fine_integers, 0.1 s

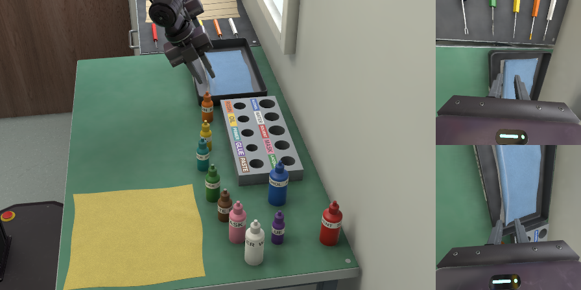R 583 1 868, 43 1 -91, 91 0 43, 24. L 583 203 868, 41 -1 -91, 91 0 41, 24. Base. Camera 459 -1223 1610, 10 78 -62, 99 -13 -1
58260,96,86801,19798,19814,4480,2408,58256,20330,86813,19790,19861,4243,2410,0,0,0

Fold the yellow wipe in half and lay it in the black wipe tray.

57159,62,88730,19869,19918,4225,2408,57149,20270,88724,19905,19971,4090,2410,7,16,-5
